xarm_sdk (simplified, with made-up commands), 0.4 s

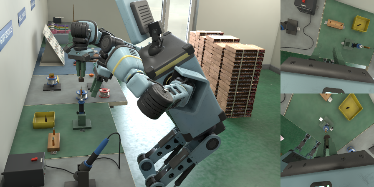R 506 33 268, -1 0 -100, 82 -57 -1, 11. L 467 254 264, 36 0 -93, 1 -100 1, 38. Base. Camera 567 1409 728, -23 -90 -37, -97 23 6
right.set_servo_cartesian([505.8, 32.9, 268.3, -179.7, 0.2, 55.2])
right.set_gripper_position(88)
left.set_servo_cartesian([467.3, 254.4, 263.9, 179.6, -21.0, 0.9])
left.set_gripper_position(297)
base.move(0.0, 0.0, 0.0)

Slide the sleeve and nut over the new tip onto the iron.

right.set_servo_cartesian([506.7, 43.7, 262.8, -179.8, -0.1, 55.1])
right.set_gripper_position(1)
left.set_servo_cartesian([467.3, 254.4, 263.9, 179.8, -21.0, 0.7])
base.move(0.1, 0.1, 0.0)
